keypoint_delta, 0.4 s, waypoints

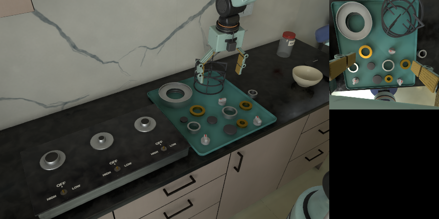R 242 706 1051, 0 100 6, 95 -2 33, 176. Camera 1737, 0 65 76, 100 1 0

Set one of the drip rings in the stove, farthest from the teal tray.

R356551544482495539505503487
